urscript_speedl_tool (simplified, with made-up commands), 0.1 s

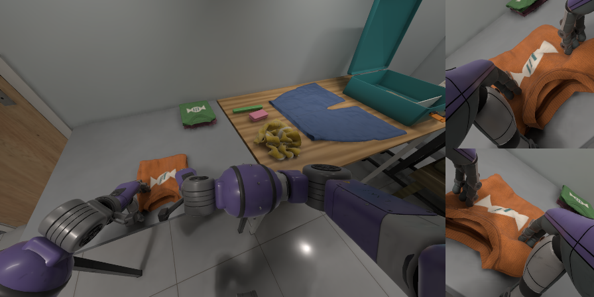R -129 480 244, -11 99 6, -43 -11 90, 80, tips 15 0 125, 21 95 125, 4 95 125, -13 95 121. L -260 481 202, 7 100 6, 17 5 -98, 79, tips 15 0 125, 21 -94 126, 5 -94 125, -12 -94 122. Base. Head -11 47. Camera 1284, 0 73 68, 100 0 0

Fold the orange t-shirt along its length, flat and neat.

right: speedl(in_tool([0.000, 0.000, 0.000, 0.00, 0.00, 0.00]), a=5)
right: rq_move(43)
right: set_thumb([0.000, 0.000, 0.000])
right: set_index([0.000, 0.000, 0.000])
right: set_middle([0.000, 0.000, 0.000])
right: set_ring([0.000, 0.000, 0.000])
left: speedl(in_tool([0.000, 0.000, 0.000, 0.00, 0.00, 0.00]), a=5)
left: rq_move(46)
left: set_thumb([0.000, 0.000, 0.000])
left: set_index([0.000, 0.000, 0.000])
left: set_middle([0.000, 0.000, 0.000])
left: set_ring([0.000, 0.000, 0.000])
set_base([-0.045, -0.004, 0.00])
set_head([0.00, 0.00])
